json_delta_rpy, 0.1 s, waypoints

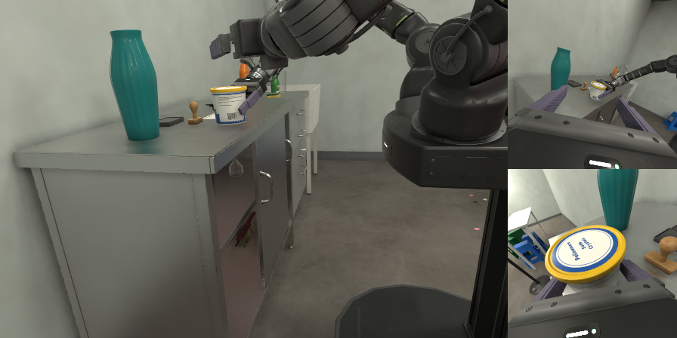R 634 -119 953, 34 82 -47, 92 -38 0, 101. L 440 259 1116, 58 -81 -7, -81 -58 4, 110. Camera 251 861 1092, 29 -90 -31, -96 -28 -7

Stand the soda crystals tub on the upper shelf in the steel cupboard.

{"right": {"position": {"x": -13.7, "y": 1.5, "z": 10.0}, "rotation": {"roll": 0.4, "pitch": -0.5, "yaw": 0.3}, "grip": 0.89}, "left": {"position": {"x": -1.4, "y": 0.3, "z": 0.4}, "rotation": {"roll": 0.0, "pitch": -0.1, "yaw": 0.0}}}
